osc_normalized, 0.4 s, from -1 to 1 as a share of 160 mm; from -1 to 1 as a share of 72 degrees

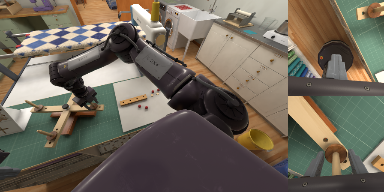R 561 -30 121, 0 -1 -100, 25 -97 1, 51. L 384 266 263, 0 0 -100, 50 -86 0, 0. Base. Head -44 54. Camera 109 -48 656, 42 -41 -81, -69 -72 0

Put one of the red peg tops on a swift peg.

[0.004, 0.000, 0.003, 0.000, 0.000, 0.000, -0.27, 0.000, 0.000, 0.000, 0.000, 0.000, 0.000, 1.00, 0.000, 0.000, 0.000, 0.000, 0.000]
